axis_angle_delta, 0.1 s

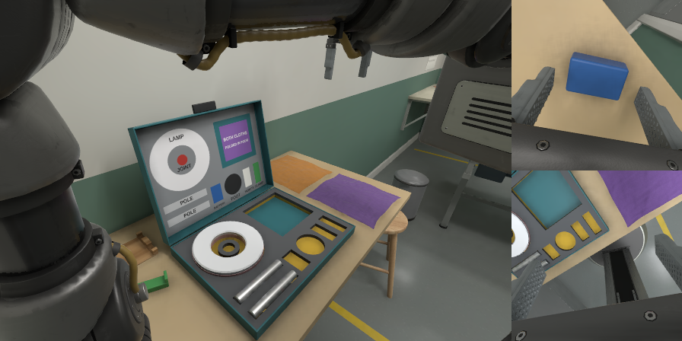R 455 36 460, 0 0 -100, 0 -100 0, 110. L 77 636 51, 0 0 -100, -82 57 0, 81. Base. Camera -101 573 546, 80 -39 -47, -43 -90 2

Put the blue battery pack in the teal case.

left position: 0.0 0.0 -1.3
